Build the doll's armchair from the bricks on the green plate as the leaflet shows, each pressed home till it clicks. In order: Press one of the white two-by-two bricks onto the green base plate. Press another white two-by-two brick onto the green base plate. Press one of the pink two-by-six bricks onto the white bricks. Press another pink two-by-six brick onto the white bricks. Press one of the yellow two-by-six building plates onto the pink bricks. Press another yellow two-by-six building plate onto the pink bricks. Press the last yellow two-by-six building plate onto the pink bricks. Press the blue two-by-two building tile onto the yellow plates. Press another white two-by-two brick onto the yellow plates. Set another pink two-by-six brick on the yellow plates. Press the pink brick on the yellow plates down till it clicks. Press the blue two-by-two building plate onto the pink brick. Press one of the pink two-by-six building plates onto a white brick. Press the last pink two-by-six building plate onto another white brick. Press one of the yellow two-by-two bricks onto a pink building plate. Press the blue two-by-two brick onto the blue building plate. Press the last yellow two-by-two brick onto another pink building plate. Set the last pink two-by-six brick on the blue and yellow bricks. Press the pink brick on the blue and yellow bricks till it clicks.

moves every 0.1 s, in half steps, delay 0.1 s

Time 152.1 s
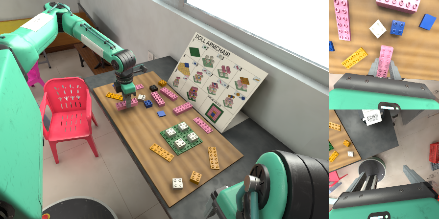C543 R533600268500600500540500408110e510568181 L468653413500600500549500413031e393582465

L569480460500496500500
L582494451
L584496449500498500500
L582496451500498500500e604492472
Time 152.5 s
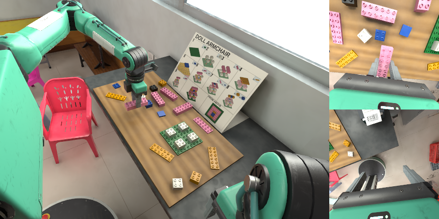C543 R533600268500600500540500408110e510568181 L482648406500600500551500414031e410579463

L582496451500496498500e600492466
L584498451e597494460
L582498451500498498500
L583498453500498498500
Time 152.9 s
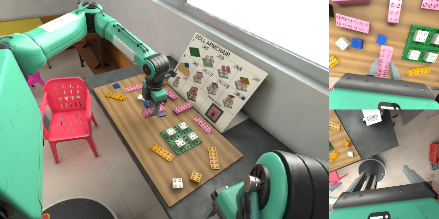C543 R533600267500600500540500408110e510568181 L500647395499600500553500415031e432578456

L581498454500496498500
L571502458
L558506467500498500500
L536514479500498498500e538504471
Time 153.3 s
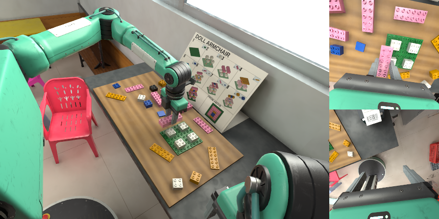C543 R534600267500600500540500408110e510568181 L518648385499600500554500416031e449579446

L517518491500498498500
L504512498
hold
hold
